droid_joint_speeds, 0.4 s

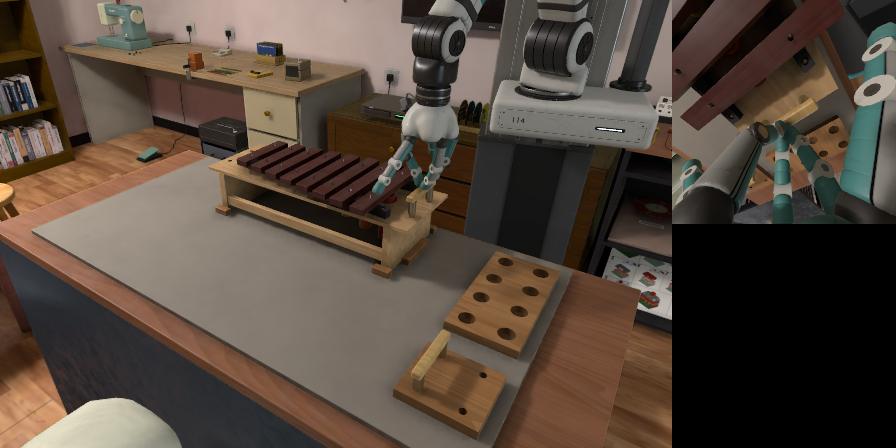R joints 27 15 123 0 42 -103, 443 -198 183, 0 0 -100, 24 97 0, 0, tips 0 -8 148, 112 -36 129, 6 3 149, -7 6 148, -113 -36 129. Torso joints 711. Base. Camera 1286 -54 571, -81 -31 -50, -36 93 0

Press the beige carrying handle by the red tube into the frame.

[0.00, 0.07, 0.01, 0.00, -0.08, 0.00, 1.00, 0.000, 0.008, -0.005, -0.012, 0.005, 0.012, -0.004, -0.006, -0.005, 0.003, -0.003, -0.007, 0.015, 0.004, 0.013, -0.001, 0.000, 0.000, 0.000]
